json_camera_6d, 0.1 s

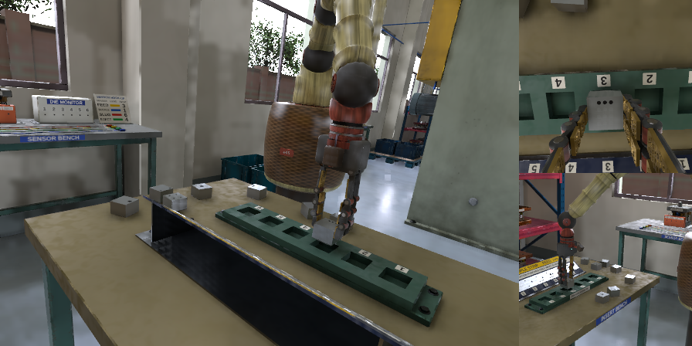R 148 103 615, -11 96 26, 75 25 -62, 46. Base. Camera 1176, 10 -96 -26
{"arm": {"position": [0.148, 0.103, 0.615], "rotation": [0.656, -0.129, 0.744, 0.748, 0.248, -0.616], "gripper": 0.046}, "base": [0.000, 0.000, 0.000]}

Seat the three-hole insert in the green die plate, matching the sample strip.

{"arm": {"position": [0.144, 0.110, 0.615], "rotation": [0.657, -0.135, 0.742, 0.748, 0.243, -0.617], "gripper": 0.036}, "base": [0.000, 0.000, 0.000]}
